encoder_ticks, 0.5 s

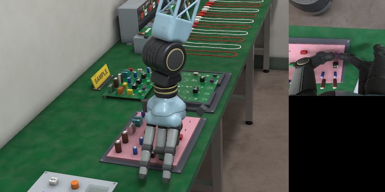R joints -28 39 21 119 -27 25 -31, 451 415 17, 0 4 -100, -19 98 4, 10, tips 0 -19 157, 30 113 166, 0 14 160, -30 116 165. Torso joints 474. Camera -110 1329 736, 50 -74 -45, -85 -52 -9
1726,2488,2289,3403,1737,2333,1694,10,0,-19,157,30,113,166,0,14,160,-30,116,165,474

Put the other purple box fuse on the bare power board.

1813,2429,2324,3452,1756,2349,1630,6,0,-17,157,30,113,166,0,13,159,-30,113,166,474
